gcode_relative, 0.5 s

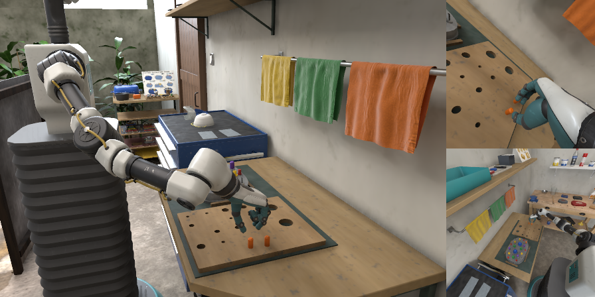R 483 -606 83, 7 1 -100, 98 17 7, 24, tips 15 27 124, 24 66 125, 7 66 125, -10 40 66, -22 39 59. Base. Camera 234 -1315 535, 24 92 -31, 97 -25 -2

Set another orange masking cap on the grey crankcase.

G91 G1 X0.0 Y-0.9 Z-5.2 A0.1 B0.1 C-0.4 S23.5
